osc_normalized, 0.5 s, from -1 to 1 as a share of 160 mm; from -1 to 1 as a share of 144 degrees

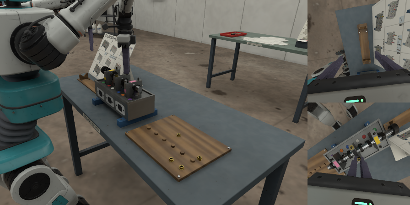R 460 -63 181, 0 0 -100, 74 67 0, 12. L 443 324 215, 0 0 -100, 99 -15 0, 128. Base. Camera -178 -865 504, 65 63 -43, 70 -71 1

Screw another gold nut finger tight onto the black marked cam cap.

[0.000, -0.001, 0.000, 0.003, 0.001, -0.229, 0.58, 0.000, 0.000, 0.000, 0.000, 0.000, 0.000, -1.00, 0.000, 0.000, 0.000]
